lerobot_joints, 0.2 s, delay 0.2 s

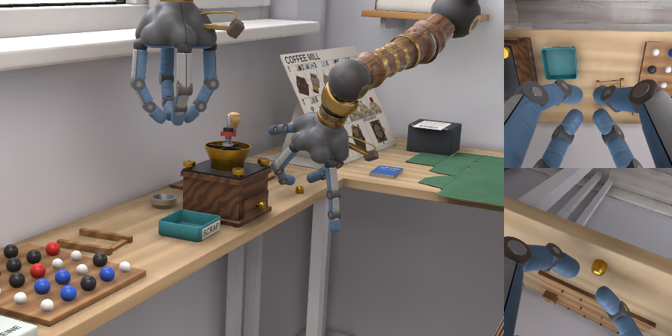R joints 64 34 -134 102 -6 -90 23, 476 -162 23, 41 -35 -85, 64 77 0, 34, tips 0 -27 163, 146 0 157, 0 27 163, -146 0 158. L joints 60 74 -113 111 66 -76 6, 573 281 229, 0 1 -100, -62 79 0, 25, tips 0 22 179, 22 0 179, 0 -22 179, -22 0 179. Torso joints 544. Camera 7 1529 461, 32 -92 -23, -94 -33 4
{"right_j1.pos": 64.1, "right_j2.pos": 34.0, "right_j3.pos": -134.0, "right_j4.pos": 102.1, "right_j5.pos": -6.0, "right_j6.pos": -90.3, "right_j7.pos": 22.8, "right_grip.pos": 17, "right_thumb_x.pos": 0.0, "right_thumb_y.pos": -26.6, "right_thumb_z.pos": 162.9, "right_index_x.pos": 146.0, "right_index_y.pos": 0.1, "right_index_z.pos": 157.2, "right_middle_x.pos": -0.3, "right_middle_y.pos": 26.7, "right_middle_z.pos": 162.6, "right_ring_x.pos": -145.7, "right_ring_y.pos": -0.1, "right_ring_z.pos": 157.8, "left_j1.pos": 60.1, "left_j2.pos": 74.2, "left_j3.pos": -113.2, "left_j4.pos": 111.3, "left_j5.pos": 65.8, "left_j6.pos": -75.5, "left_j7.pos": 5.7, "left_grip.pos": 13, "left_thumb_x.pos": 0.0, "left_thumb_y.pos": 22.3, "left_thumb_z.pos": 178.6, "left_index_x.pos": 22.3, "left_index_y.pos": -0.1, "left_index_z.pos": 178.6, "left_middle_x.pos": 0.1, "left_middle_y.pos": -22.4, "left_middle_z.pos": 178.6, "left_ring_x.pos": -22.2, "left_ring_y.pos": 0.3, "left_ring_z.pos": 178.8, "t1.pos": 544.0}

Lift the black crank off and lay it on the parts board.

{"right_j1.pos": 69.6, "right_j2.pos": 37.1, "right_j3.pos": -123.4, "right_j4.pos": 106.5, "right_j5.pos": 21.8, "right_j6.pos": -85.8, "right_j7.pos": 7.7, "right_grip.pos": 17, "right_thumb_x.pos": 0.0, "right_thumb_y.pos": -26.4, "right_thumb_z.pos": 163.0, "right_index_x.pos": 145.4, "right_index_y.pos": 0.1, "right_index_z.pos": 157.8, "right_middle_x.pos": -0.5, "right_middle_y.pos": 27.2, "right_middle_z.pos": 162.7, "right_ring_x.pos": -146.2, "right_ring_y.pos": -0.1, "right_ring_z.pos": 157.8, "left_j1.pos": 60.1, "left_j2.pos": 74.3, "left_j3.pos": -113.2, "left_j4.pos": 111.4, "left_j5.pos": 65.8, "left_j6.pos": -75.5, "left_j7.pos": 5.8, "left_grip.pos": 13, "left_thumb_x.pos": 0.0, "left_thumb_y.pos": 22.2, "left_thumb_z.pos": 178.6, "left_index_x.pos": 22.1, "left_index_y.pos": -0.1, "left_index_z.pos": 178.6, "left_middle_x.pos": -0.1, "left_middle_y.pos": -22.7, "left_middle_z.pos": 178.6, "left_ring_x.pos": -22.8, "left_ring_y.pos": 0.2, "left_ring_z.pos": 178.8, "t1.pos": 544.0}
